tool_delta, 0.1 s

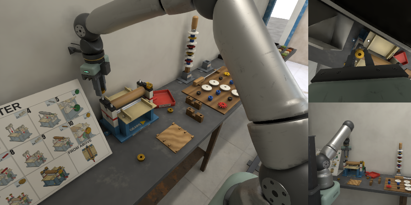R -190 371 539, 1 100 0, 23 0 97, 25. Base. Camera 569, 1 62 78, 100 -2 0

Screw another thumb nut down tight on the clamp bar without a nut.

R500501508500500500475 B500500500
